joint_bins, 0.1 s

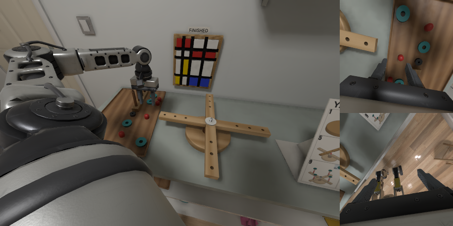R joints 115 50 -92 117 -68 97 -112, 362 -178 269, 0 0 -100, 0 -100 0, 110. L joints 60 96 -65 104 94 -87 45, 321 492 130, -4 -3 -100, -60 80 0, 50. Torso joints 393. Base. Head 49 41. Camera 95 64 474, 49 57 -66, 76 -65 0

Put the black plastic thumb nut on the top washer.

128 128 128 128 129 129 128 255 123 137 126 123 130 135 113 108 127 128 128 128 128 128
